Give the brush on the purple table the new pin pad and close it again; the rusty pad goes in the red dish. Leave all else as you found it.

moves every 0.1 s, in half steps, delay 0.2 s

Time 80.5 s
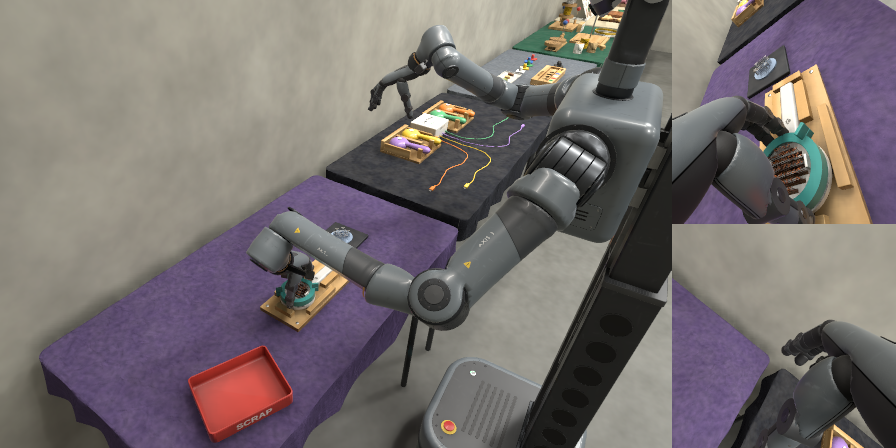C536 R545624563500600500416500554096t517487622i529606624m506607625r482607621e641622574 L483697452499600499483499401080t516501624i528405624m506404625r487459558e552641382

L502504500502412500500
L502504500500410500500e566546502
L502504500500410500500
L502504500500412500500
L502504500500412500500
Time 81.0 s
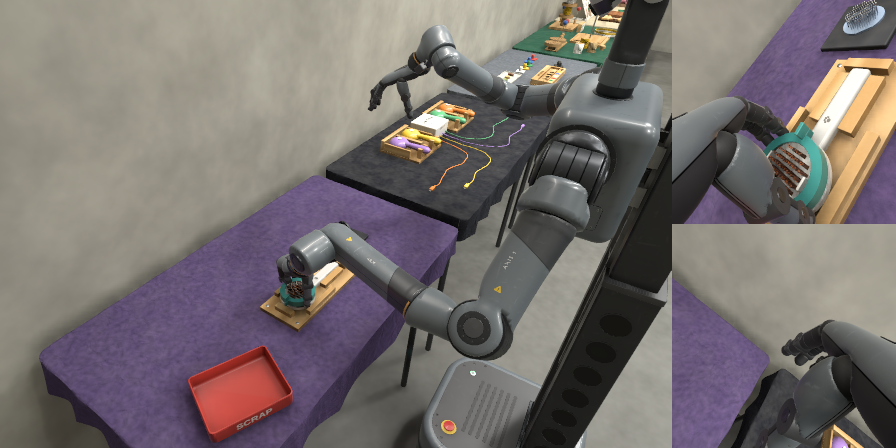C536 R545624563500600500416500554096t517487622i529606624m506607625r482607621e641622574 L483697453500600500554500416080t517500624i528405624m506404625r487458557e565648377

L502504500500410500500
L500504500500410498500
L500504502498412498500
L500504502498412500500
L502504502498412500500
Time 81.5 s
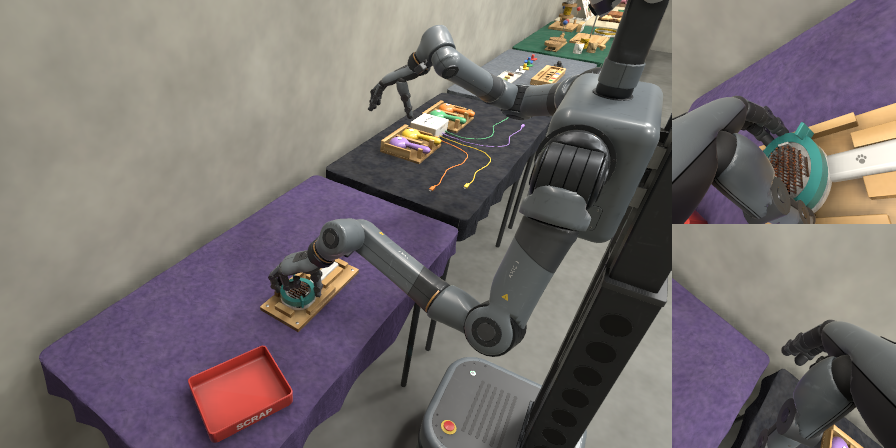C536 R545624563500600500416500554096t517487622i529606624m506607625r482607621e641622574 L483697453500600501599500483080t517500624i528405624m506404625r487458557e577661394

L502504502498420498500e480500567
L502506502498430498500e467492545
L502504502500446500500e467490527
L502504502500462498500e474490515
L500504500500480498500
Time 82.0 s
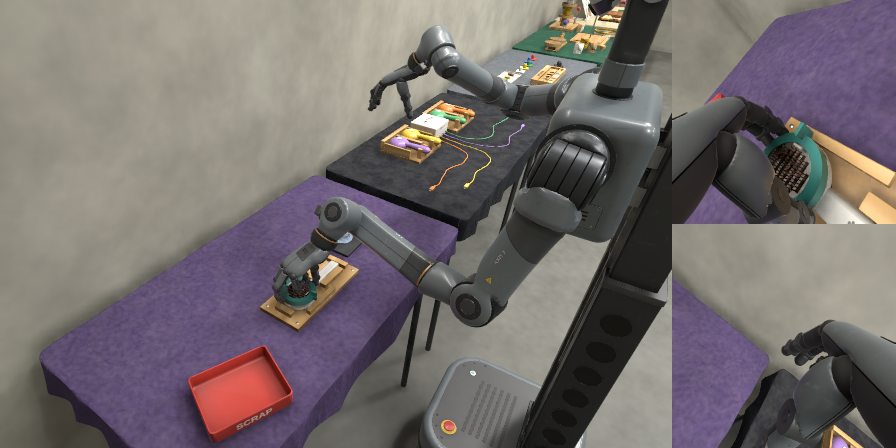C536 R545624563500600500416500554096t517487622i529606624m506607625r482607621e641622574 L483696454500600500581500559080t517500624i528405624m506404625r487458557e573662414

hold
hold
hold
L502502500
L500498500
L500494500t501488501r500499499
